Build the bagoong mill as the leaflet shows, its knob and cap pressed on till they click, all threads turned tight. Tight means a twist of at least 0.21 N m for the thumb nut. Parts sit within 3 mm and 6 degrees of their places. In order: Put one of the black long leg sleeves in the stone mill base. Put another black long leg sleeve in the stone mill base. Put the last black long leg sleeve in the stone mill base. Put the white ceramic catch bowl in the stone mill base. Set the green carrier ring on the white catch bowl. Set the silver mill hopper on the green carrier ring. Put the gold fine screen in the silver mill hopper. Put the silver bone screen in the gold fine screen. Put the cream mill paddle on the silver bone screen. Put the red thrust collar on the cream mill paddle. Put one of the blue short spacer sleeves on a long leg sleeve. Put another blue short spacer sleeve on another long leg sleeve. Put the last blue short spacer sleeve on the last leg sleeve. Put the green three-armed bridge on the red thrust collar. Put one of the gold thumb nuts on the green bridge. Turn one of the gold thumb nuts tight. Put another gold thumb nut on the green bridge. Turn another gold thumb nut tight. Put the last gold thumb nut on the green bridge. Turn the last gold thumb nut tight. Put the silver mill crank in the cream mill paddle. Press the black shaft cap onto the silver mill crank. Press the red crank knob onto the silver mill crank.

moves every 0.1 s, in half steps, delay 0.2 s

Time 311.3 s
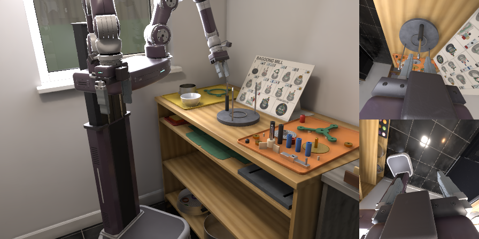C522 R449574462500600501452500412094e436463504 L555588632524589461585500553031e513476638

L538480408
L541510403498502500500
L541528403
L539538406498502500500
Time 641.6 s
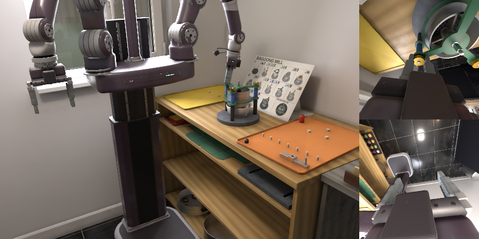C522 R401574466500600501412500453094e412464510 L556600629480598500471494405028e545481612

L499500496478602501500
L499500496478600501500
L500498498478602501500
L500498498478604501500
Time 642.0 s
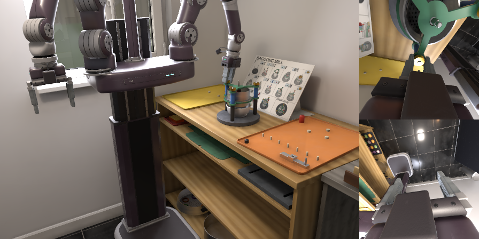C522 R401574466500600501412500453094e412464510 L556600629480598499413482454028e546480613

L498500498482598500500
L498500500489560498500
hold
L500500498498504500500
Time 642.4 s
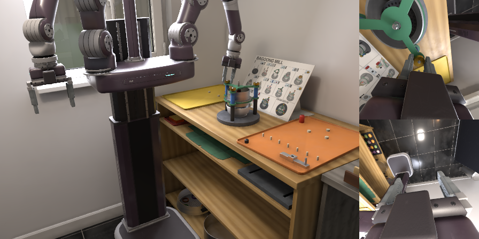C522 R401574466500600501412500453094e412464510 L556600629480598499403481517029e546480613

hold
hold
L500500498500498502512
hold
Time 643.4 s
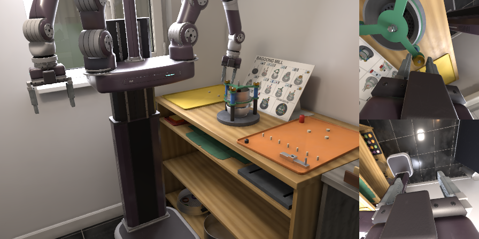C522 R401574466500600501412500453094e412464510 L556600629481598499404481519040e546480613

L500498500502500479500
L498496500501500477500
L498496500502500481500
L498498500502492489500
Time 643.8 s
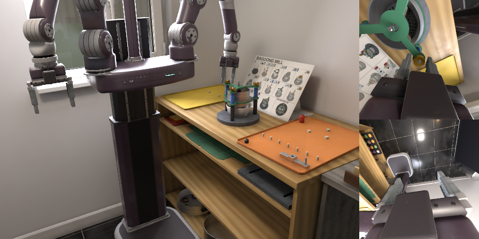C522 R401574466500600501412500453094e412464510 L556600629495600499402495519040e542478614

L500498500501456496500
L500500500500418498500
L500500500500402500500
L500500500500398500500
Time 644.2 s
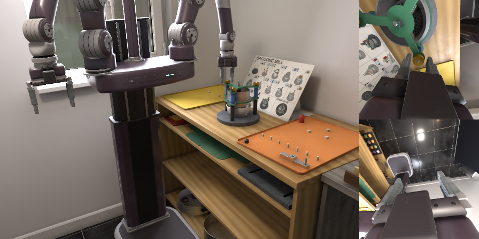C522 R401574466500600501412500453094e412464510 L556600629500600500403500476040e540477614

L500498498500398500500
L500498498500400500500
L500500498500398500500
L500500500500406500500
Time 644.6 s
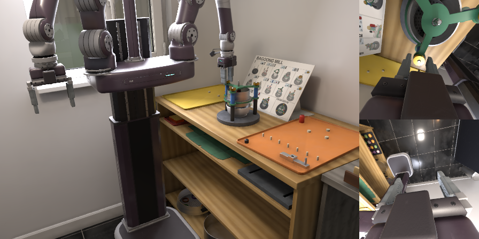C522 R401574466500600501412500453094e412464510 L556600629500600500440500420040e540477614

L500498500500442500500
hold
hold
L500500498500500500460
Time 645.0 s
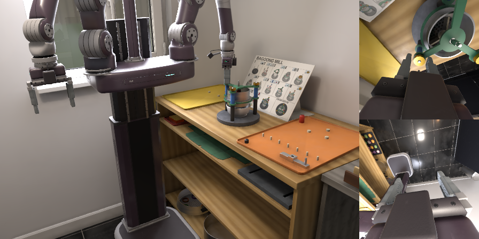C522 R401574466500600501412500453094e412464510 L557600629500600500481500402040e540477614

hold
hold
hold
L498498500
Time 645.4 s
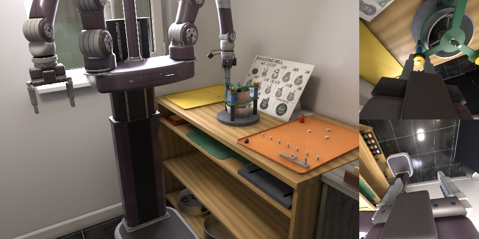C522 R401574466500600501412500453094e412464510 L557600629500600500481500402028e540477614

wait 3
L500498500500538500500
L500500498500570500500
L498500498500552500500
L498500498500522500500
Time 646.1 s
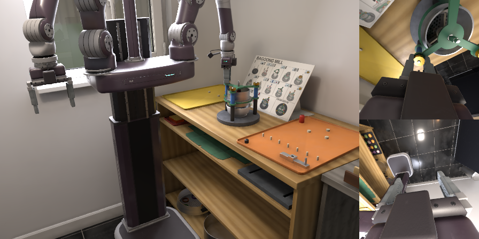C522 R401574466500600501412500453094e412464510 L557600629500600500457500410029e540477614

hold
hold
L500500498500528500500
L500500498500552500500
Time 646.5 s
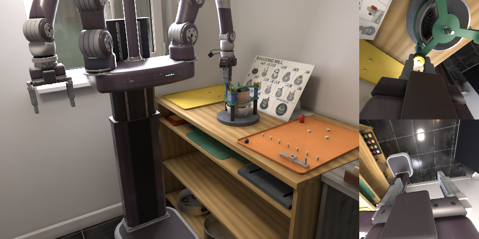C522 R401574466500600501412500453094e412464510 L556600629500600500450500414028e540477614

L498500498500538500500
L498500498500514500500
hold
hold
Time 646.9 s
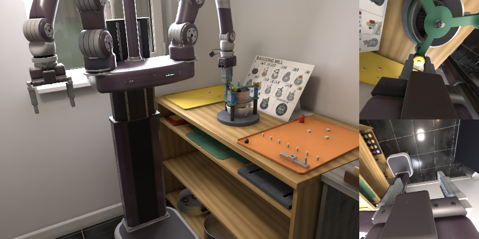C522 R401574466500600501412500453094e412464510 L556600629500600500430500429029e540477614

L500498498500500500511
hold
hold
hold
hold
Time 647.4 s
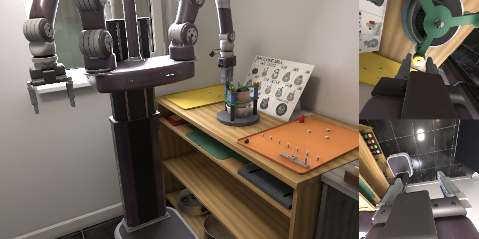C522 R401574466500600501412500453094e412464510 L556600629500600500430500429040e540477614

hold
Re502508510 L500478500e480488484
L500452498500502500500
L501426494
L505412485500502500500
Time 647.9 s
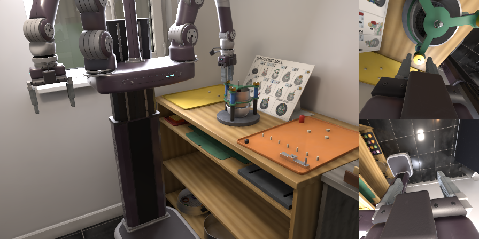C522 R401574466500600501412500453094e413465511 L557595629500600500429500429040e536474611

L513428454
L525456423498504502500
L532494409498506502500
L533522405
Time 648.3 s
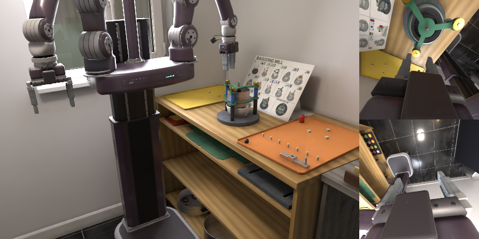C522 R400574466500600501412500453094e413465511 L559580620500600500428500431040e529465599

L531536404498504500500
L531538404498504498500
L530538402498504498500
L530538402498504498500
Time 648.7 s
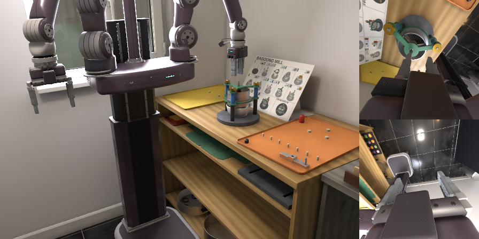C522 R401574466500600501412500453094e413465511 L566587599499600501426500433040e537468590

L531538404498506498500
L528538402
L529538404498504498500
L529538404
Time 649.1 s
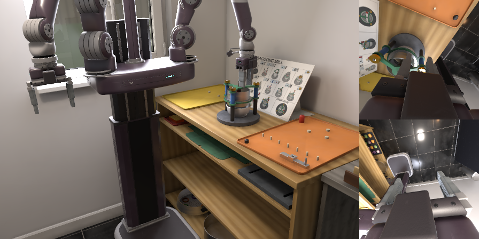C522 R401574466500600501412500453094e413465511 L573595578499600501424500435040e547474578

L530540402498504500500
L529538404496506501500
L529538404
L529538404498504498500
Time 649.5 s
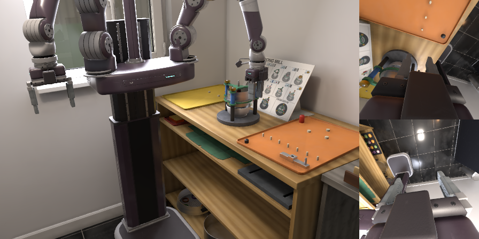C522 R401574466500600501412500453094e413465511 L580604557499600501421500438040e555483564

L529538404498504498500
L529538406498504498500
L529538404498504498500
L529538404498504498500
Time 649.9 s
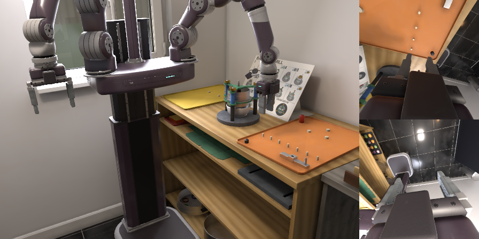C522 R401574466500600501412500453094e413465511 L586613536499600501420500440040e559494550

L529538406498506500500
L529538406
L529538406498504498500
L526536413498504498500
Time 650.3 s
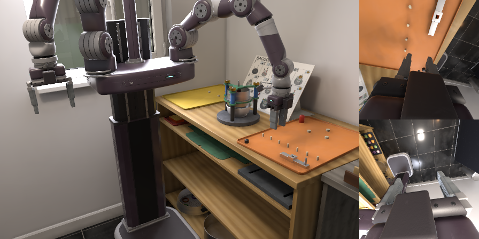C522 R401574466500600501412500453094e413465511 L593621515498600502418500443040e561508538

L523530424498504498500
L518524439
L512516459498502498500
L507510474
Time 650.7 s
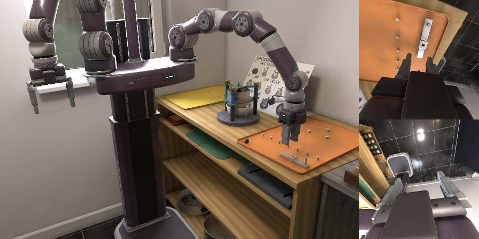C522 R401574466500600501412500453094e413465511 L599629497499600502416500445040e561524530

L503504487
L501500496
hold
hold
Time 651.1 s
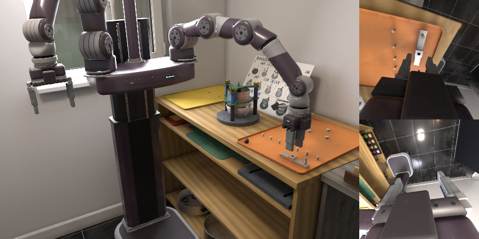C522 R401574466500600501412500453094e413465511 L600630494499600501416500446040e561528529

hold
hold
hold
L499498504
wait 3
L498514502
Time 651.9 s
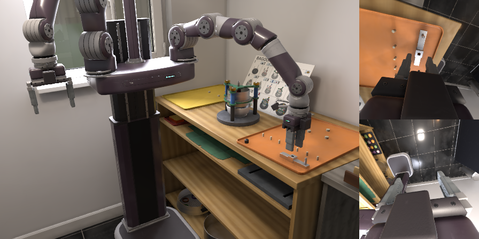C522 R401574466500600501412500453094e413465511 L600630495499600501416500446040e561528529

L498532502
L498542502502502500500
L498540502502502498500
L498530502
